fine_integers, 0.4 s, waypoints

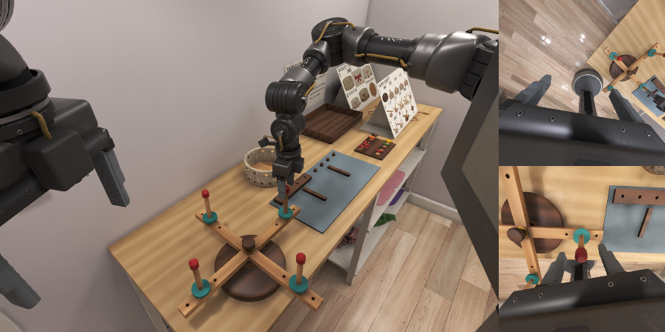R 462 -278 1013, 0 0 -100, -20 -98 0, 60. L 587 236 1352, 0 0 -100, 0 -100 0, 110. Camera 367 357 1552, 25 -78 -58, -96 -28 -5
46168,-27847,101324,31236,-3148,-1,5996,58745,23594,135169,-31416,-5,9,11000

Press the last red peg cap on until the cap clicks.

46326,-30659,105658,31172,-3750,7,5997,58747,23593,135168,-31417,3,10,11000
